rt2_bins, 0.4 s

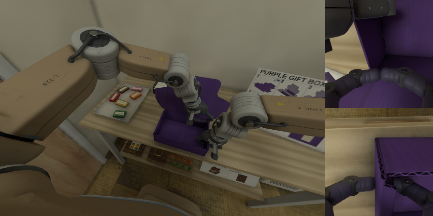R 404 -86 17, 19 9 -98, 0 100 9, 5, tips 0 -11 128, 0 11 130. L 465 -47 106, 20 -43 -88, 14 90 -41, 0, tips 0 10 130, 0 -5 130. Base. Head 19 45. Camera 106 27 519, 66 23 -71, 33 -94 0

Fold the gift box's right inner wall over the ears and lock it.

0 128 128 128 128 128 128 255 128 129 128 128 127 128 135 91 119 102 127 127 255 128 128 127 128 130 126 128 128 128 128 128
